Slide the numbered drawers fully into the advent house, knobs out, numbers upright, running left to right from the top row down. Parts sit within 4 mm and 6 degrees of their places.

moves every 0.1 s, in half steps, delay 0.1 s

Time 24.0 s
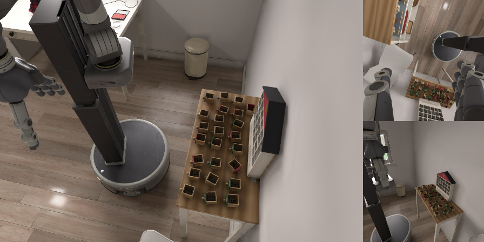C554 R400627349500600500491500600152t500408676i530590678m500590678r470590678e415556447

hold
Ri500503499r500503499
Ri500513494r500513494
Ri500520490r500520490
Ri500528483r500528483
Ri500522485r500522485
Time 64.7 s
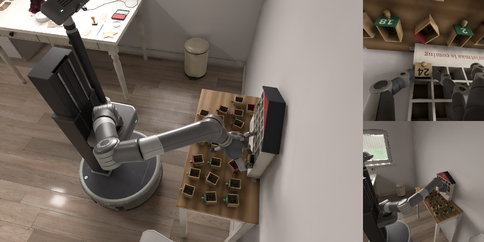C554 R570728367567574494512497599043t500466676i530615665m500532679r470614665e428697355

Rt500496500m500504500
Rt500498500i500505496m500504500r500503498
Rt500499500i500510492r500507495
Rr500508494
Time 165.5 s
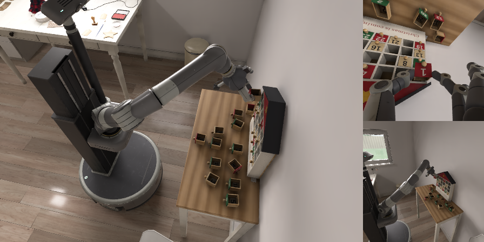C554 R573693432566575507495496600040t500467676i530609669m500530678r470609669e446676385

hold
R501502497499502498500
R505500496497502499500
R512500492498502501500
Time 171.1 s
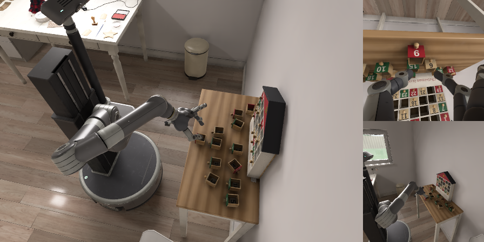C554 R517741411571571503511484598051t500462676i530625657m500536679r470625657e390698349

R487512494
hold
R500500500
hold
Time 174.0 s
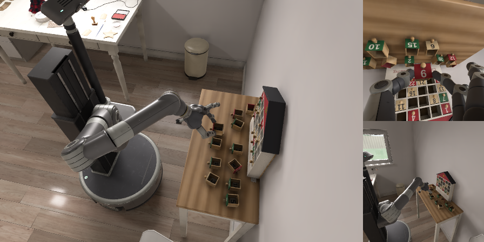C554 R535726408570571507506484598041t500466676i530608669m500531678r470609669e402693351

R580448497499492496500r500499500
R578446498501492496500
R578448498501494497500
R576450498499496498500e566494525
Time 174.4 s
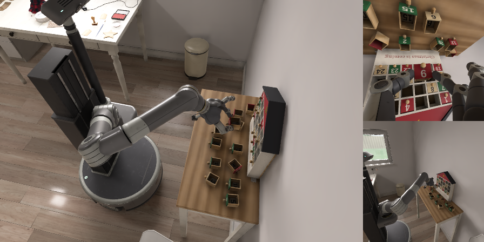C554 R553714407571570512500484599041t500466676i530608669m500531678r470608669e417691355

R571456498499496496500
R556472495
R536488493
R516496496499500498500
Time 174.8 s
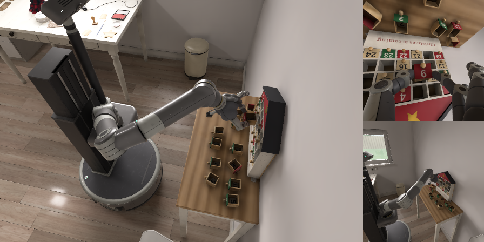C554 R567706407571569513497484599041t500466676i530608669m500531678r470608669e431690361

R504500499
hold
hold
R502498499
R506498498500502500500m500496499r500501500
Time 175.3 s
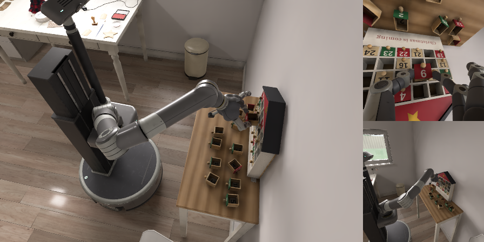C554 R568706406571569513497484599041t500466676i530608669m500531678r470608669e432690362

R512500492t500503499i500501499r500501499
R516500490500502500500i500502498r500502499
R520502495500508500500i500503498r500502498
R525500504500514500500i500503498m500497499r500503498
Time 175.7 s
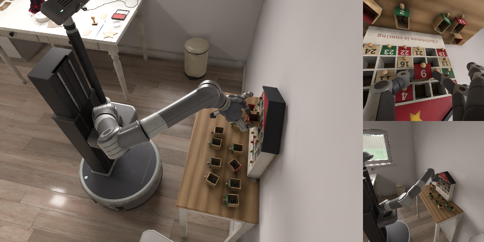C554 R571706405571569512498484599041t500466676i530609669m500531678r470609668e434690363

R527500505499516498500t500502499i500503498
R523502500499512498500r500502499
R518500498500508500500i500502499r500502499
R512500498500504500500
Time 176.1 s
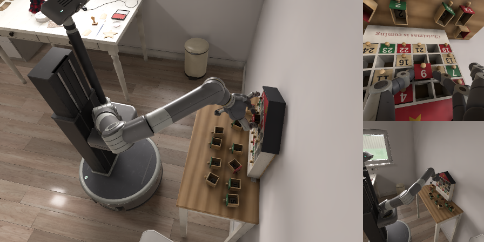C554 R576706405572569505508484598042t500466676i530612666m500531678r470612667e438687367

R506500500
R501500502
hold
hold
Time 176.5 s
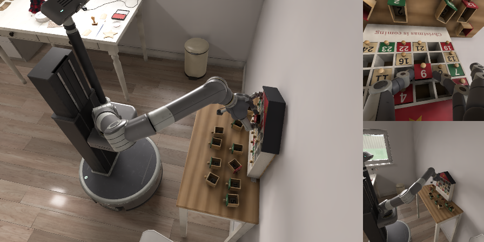C554 R578706405572569504510484598042t500466676i530614666m500531678r470614666e439686368

Rt500502500m500497500
Rt500501500m500499500
Rt500499500m500501500
Rt500498500m500502500
Rt500496500m500503500
Rm500503500
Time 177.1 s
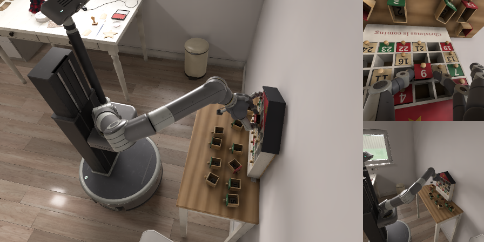C554 R578706405573569504510484598045t500465676i530614666m500533678r470614666e439686368

Ri500504497r500504497
Ri500507494r500507494
R500498500498500501500i500509493r500509493
R492498501495496504500r500507494e503500501
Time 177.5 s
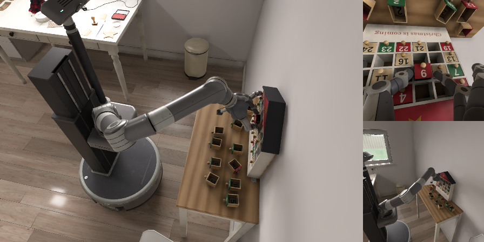C554 R578707405572569504510484598050t500462676i530618662m500535678r470618662e439686368

R484498502492492507500i500505496r500505496
R473498501487488511500
R469496507481486513500
R476496517483488511500
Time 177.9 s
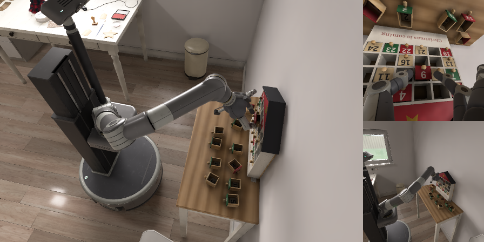C554 R573706405568573503503493600050t500462676i530624657m500536678r470624657e438685369

R489500527490492508500
R498500537
R508498540
R522500526
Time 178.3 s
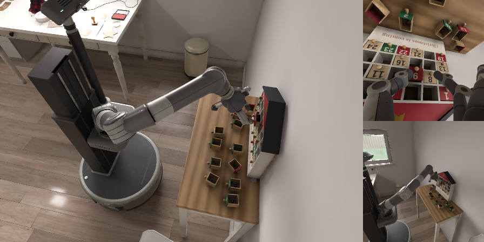C554 R571706412564577501499500600050t500462676i530624657m500536678r470625657e439681374

R532502506e531510514
R531502493500500500500e529514509
R525502493
R516500496
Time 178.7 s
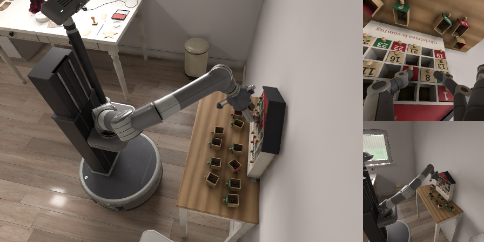C554 R577706413564577501499500600050t500462676i530624657m500536678r470625657e445682377

hold
hold
R487502500
R471506502499500498500
